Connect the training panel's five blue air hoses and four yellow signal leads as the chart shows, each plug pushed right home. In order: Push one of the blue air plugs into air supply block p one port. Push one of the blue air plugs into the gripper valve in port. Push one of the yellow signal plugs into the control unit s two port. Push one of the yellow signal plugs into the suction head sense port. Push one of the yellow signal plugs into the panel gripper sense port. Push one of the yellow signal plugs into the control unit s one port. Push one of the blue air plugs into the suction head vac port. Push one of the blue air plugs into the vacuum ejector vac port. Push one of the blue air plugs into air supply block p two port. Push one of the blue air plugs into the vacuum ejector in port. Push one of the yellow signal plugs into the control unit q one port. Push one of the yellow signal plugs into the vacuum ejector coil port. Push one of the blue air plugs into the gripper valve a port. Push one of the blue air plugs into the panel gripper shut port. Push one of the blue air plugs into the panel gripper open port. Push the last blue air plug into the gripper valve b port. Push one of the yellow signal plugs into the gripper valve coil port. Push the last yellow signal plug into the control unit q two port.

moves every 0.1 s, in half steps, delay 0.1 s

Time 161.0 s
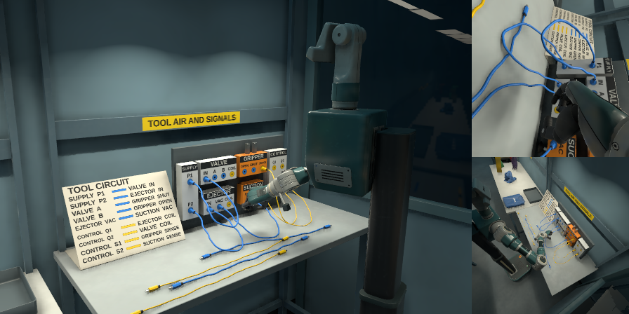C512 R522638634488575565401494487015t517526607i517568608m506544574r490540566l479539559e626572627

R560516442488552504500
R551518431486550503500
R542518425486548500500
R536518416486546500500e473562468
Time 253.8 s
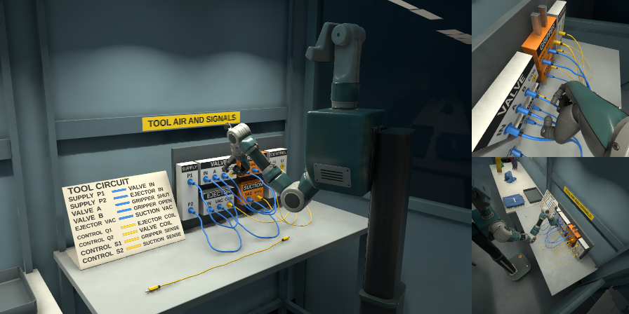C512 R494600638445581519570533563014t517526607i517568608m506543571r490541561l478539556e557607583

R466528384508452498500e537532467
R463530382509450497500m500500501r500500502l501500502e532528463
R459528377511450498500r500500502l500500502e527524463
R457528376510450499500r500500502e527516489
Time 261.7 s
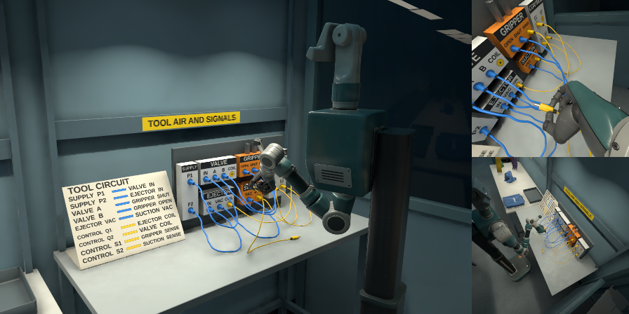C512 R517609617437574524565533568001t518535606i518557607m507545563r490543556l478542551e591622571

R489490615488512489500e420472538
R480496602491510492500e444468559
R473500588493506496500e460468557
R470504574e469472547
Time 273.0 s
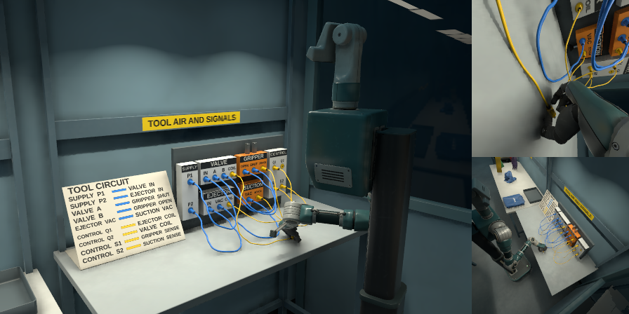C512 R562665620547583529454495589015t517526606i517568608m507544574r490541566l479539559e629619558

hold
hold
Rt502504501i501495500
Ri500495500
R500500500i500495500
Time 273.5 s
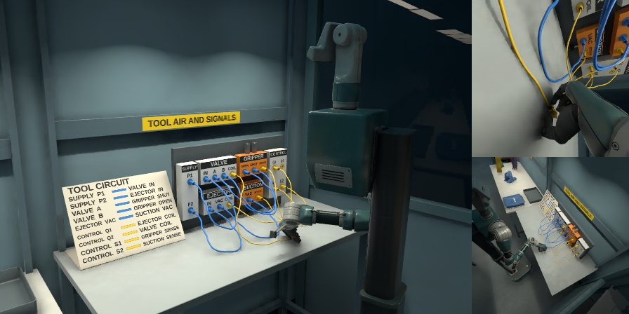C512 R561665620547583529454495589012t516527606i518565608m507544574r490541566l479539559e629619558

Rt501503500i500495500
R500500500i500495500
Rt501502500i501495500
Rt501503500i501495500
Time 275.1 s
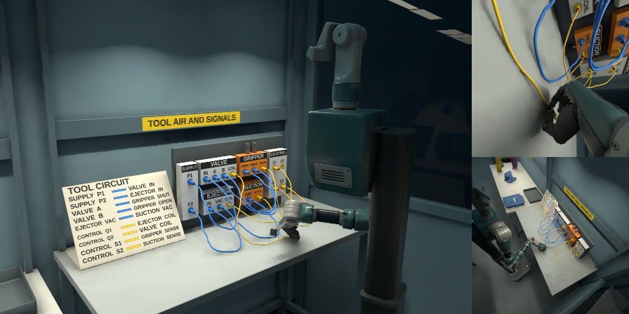C512 R562663620547583529454495589002t518533606i518558608m507544566r490541558l479540553e629619558

R498494499m500501498r500501498l500501499
R501474498501498498500
R509448501499496497500
R539430514492484494500
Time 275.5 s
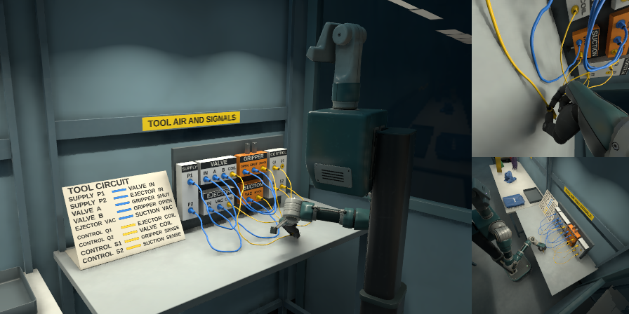C512 R562659620548583530453495588003t518533606i518558608m507545563r490542556l478541551e629619559

R569422526483472489500e589450554
R588426537472468481500e595434577
R591434548460470473500t501511494i503487492m500500499r499501499l500501499e575430590
R578438556456472466500t501513493i503485491e541436601
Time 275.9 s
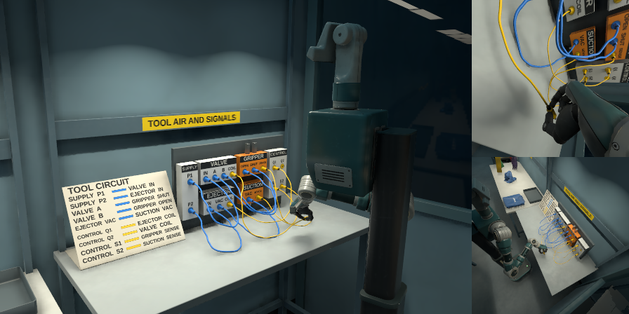C512 R577644627551582527437514576003t518534606i518558608m507545563r490542556l478541551e644609569

R565438562457474460500t501515492i503484490
R556434571460474455500t502517490i504482488
R557432581467470456500t502519488i504481486
R554432589477460466500t502520488i503480485
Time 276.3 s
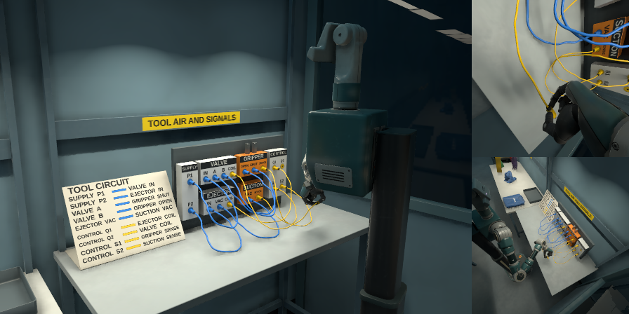C512 R592630641570570516434554552003t517534606i519558608m507545562r490543555l478542551e650596591

R546436590487452480500
R529446584496448495500
R512456575501448510500
R499468567502450518500t502518489i503481487
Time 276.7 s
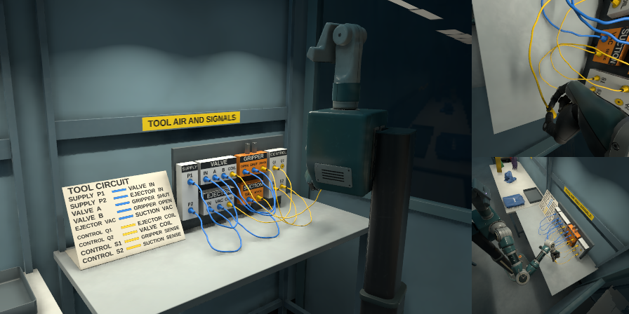C512 R599617661568564536427565523002t517534607i519558609m507545562r489543555l478542551e654582602

R491476561500452522500t502516490i503483488
R483484558499454523500t502513493i502486491
R478488555500456526500t502515491i503484489
R474490550498458525500t502517490i504482488
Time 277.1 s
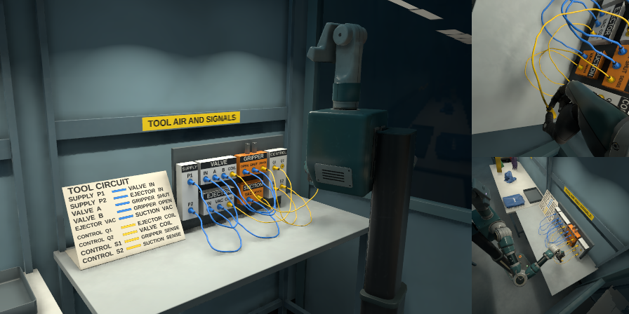C512 R596613675540573555414551494003t517534607i519558609m507545562r489543555l478542551e656580601

R472492549495460526500t502519489i504481486
R468492548495462526500t502517490i504482488
R467496550493462524500t502519489i504481486
R463496552492462523500t502518489
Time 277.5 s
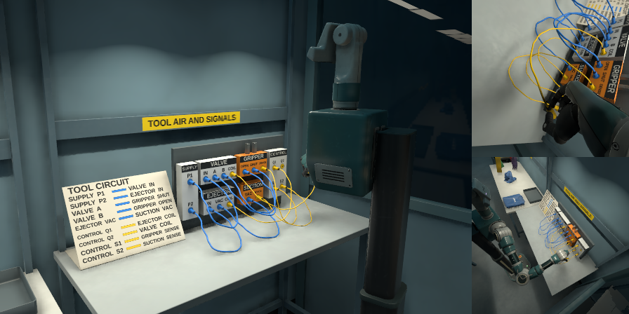C512 R588611686509580559412534467003t518533607i518558609m507545562r489543555l478542551e654579605

R457498553492464523500t501514492i503485490
R453498553494468520500t501513493r500501500
R451500552496474514500t502516491i503483488e437472559
R454504548497482508500t502518490i503482487e428480555
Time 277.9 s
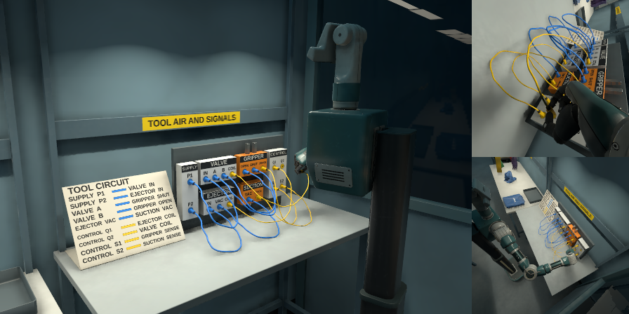C512 R578612699482583553419518444003t517534607i519558609m507545562r490543555l478542551e644574616

R455506547499490504500t502520488i504480485e415502545
R458506535
R468502520500498500500
R483500508
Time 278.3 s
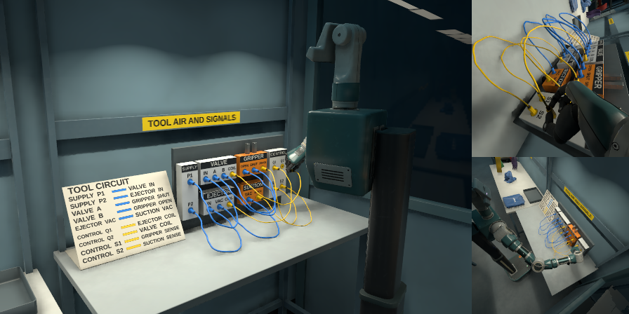C512 R569613708477583551422515439003t517534607i519558609m507545562r490544556l478542551e628573625

R493500503t502515492i503484489
Rt501511494i502488492m500501499r500500499
Rt501509495i502489493m500500499
hold
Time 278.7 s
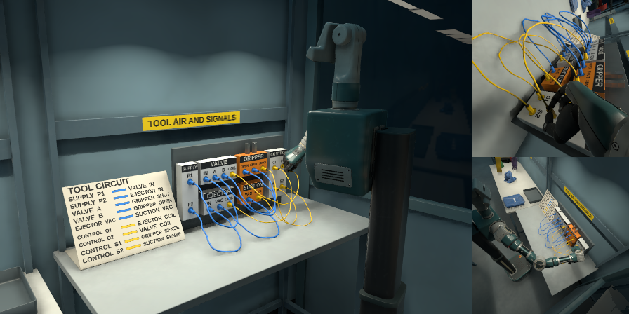C512 R567614710477583551423516439003t517533607i518558609m507546562r490543555l478542550e624573627

Rm500500501
hold
hold
hold
R502496494
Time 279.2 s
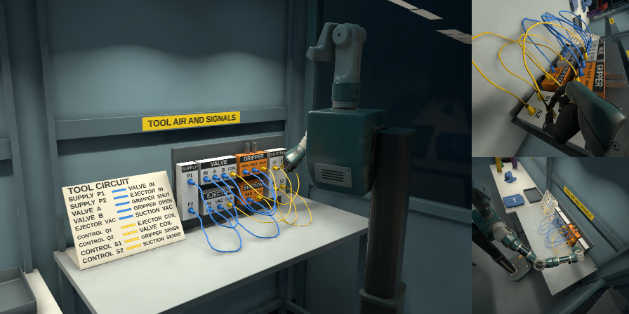C512 R567614710477583551422516439003t517534607i519558609m507546563r490543555l478542550e624573627

hold
hold
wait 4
R497492498502502501500
R493486500502504501500
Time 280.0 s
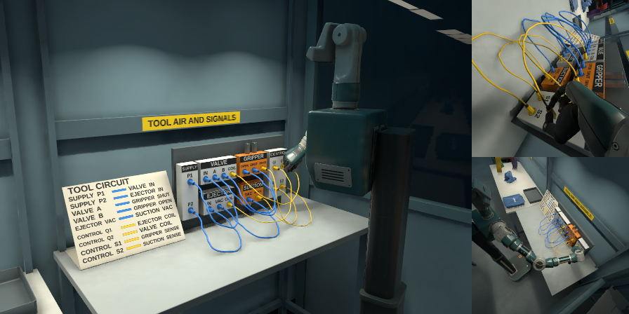C512 R567613709477583551422516439003t517534607i519558609m507546563r490543555l478542550e625573627

R492482502502506501500
R492482502
R492488504
R492494504
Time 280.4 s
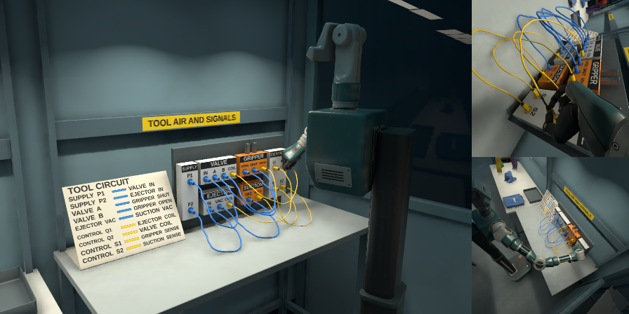C512 R566610711478582552420516441003t517534607i519558609m507546563r490543555l478542550e624572627

R493498503
R494498501
R497498501505500503500
R498498499508500506500
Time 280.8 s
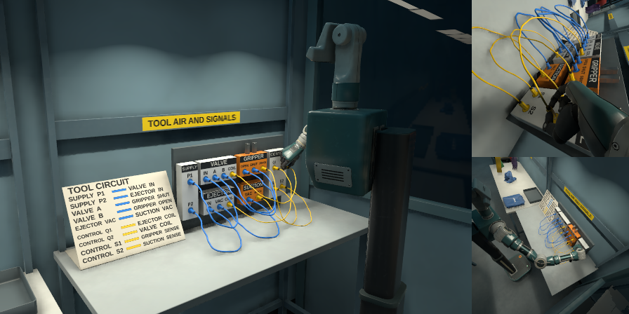C512 R564610712477582552420515441003t518533607i519558609m507546563r490543555l478542550e621572628

R501498498507500504500t501510495i502488492r500500501
Rt501509496i501489493
hold
Ri500488493
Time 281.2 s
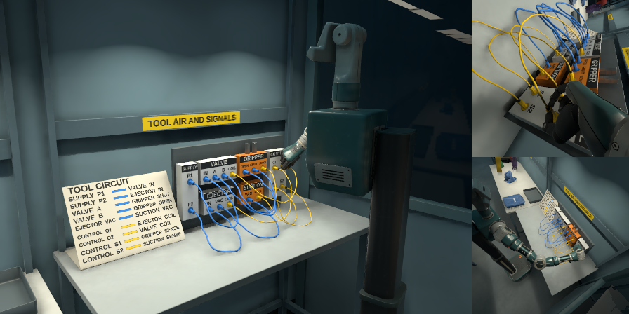C512 R564610713475580555420515442003t517533607i519558608m507546563r490543556l478542550e622573627

Rt502512494i503486492
R500498500507500504500t502515492i504484489
R498498499520496513500t502517490i504482487
R499496502527496518500t502519489i504481486
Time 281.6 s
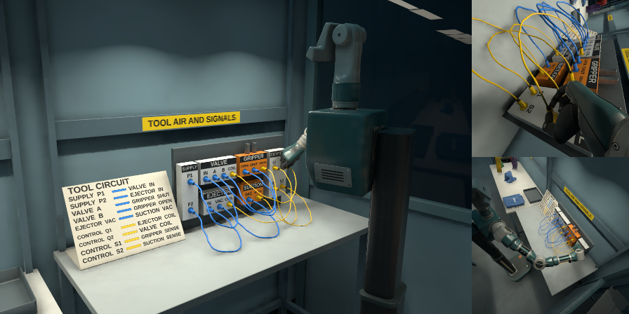C512 R563610713473577558420516442003t518533607i518558608m507546563r490543556l478542550e623574627

R497496505520496513500
R493494510512498508500
R488492514t502520488i504480485
R488494514i504480486
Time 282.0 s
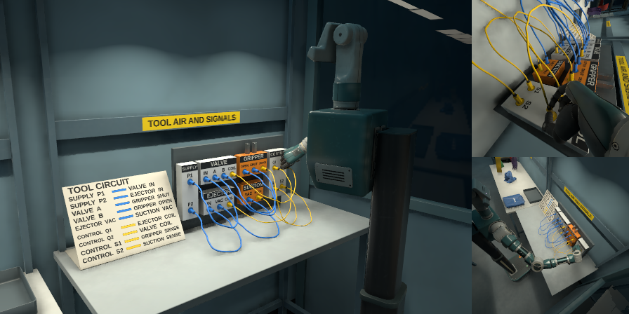C512 R563610714465567565421516442003t518533606i519558608m507546563r490543556l478542550e626577624

R492496512
hold
hold
R504498498
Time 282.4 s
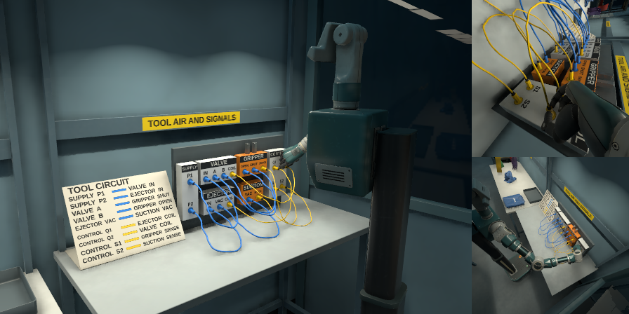C512 R562609715465567565421516441003t520533606i518558608m507546563r490543556l478542550e625577625

R509498489
R511498488
hold
hold
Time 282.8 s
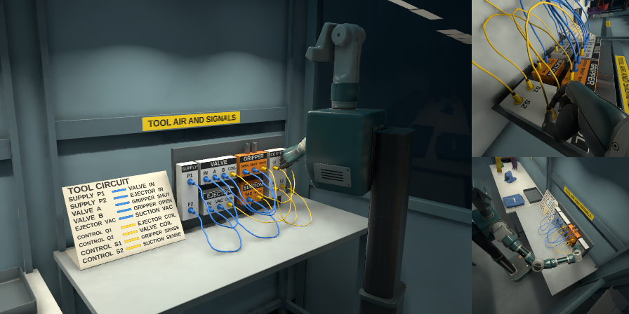C512 R562610715465567566420516442003t519534607i518558609m507546563r490543556l478542550e627578624

hold
hold
hold
hold
